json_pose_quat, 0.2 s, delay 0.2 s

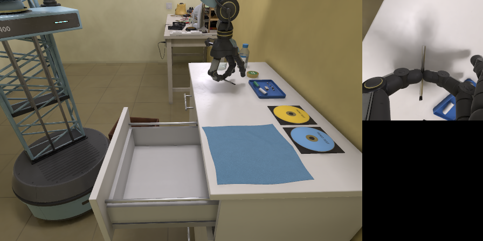R 749 541 844, 1 8 -100, 16 98 8, 0, tips 0 -13 158, 30 100 173, 0 10 160, -30 100 173. Camera 1220 -219 1216, -57 60 -56, 73 69 0
{"arm": {"position": [0.749, 0.541, 0.844], "rotation": [0.003, 0.082, 0.996, 0.042], "gripper": 0.000, "thumb": [0.000, -0.013, 0.158], "index": [0.030, 0.100, 0.173], "middle": [0.000, 0.010, 0.160], "ring": [-0.030, 0.100, 0.173]}}

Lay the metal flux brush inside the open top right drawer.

{"arm": {"position": [0.756, 0.505, 0.847], "rotation": [0.002, 0.051, 0.998, 0.041], "thumb": [0.000, -0.010, 0.157], "middle": [0.000, 0.005, 0.157]}}
